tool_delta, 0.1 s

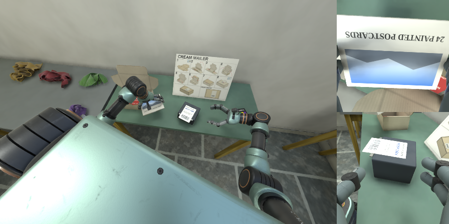R 261 589 347, -87 34 36, 34 -12 93, 79, tips 0 -48 146, 12 48 146, -12 48 147. L -111 591 428, 15 95 27, -94 22 -26, 126, tips 0 80 142, 12 -78 144, -12 -78 144. Base. Head 28 58. Camera 713, 0 85 53, 100 0 0

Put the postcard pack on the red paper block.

R500500500500500500501m500500500 L491509503498500506500t500487505i500508503m500515505 B500500500
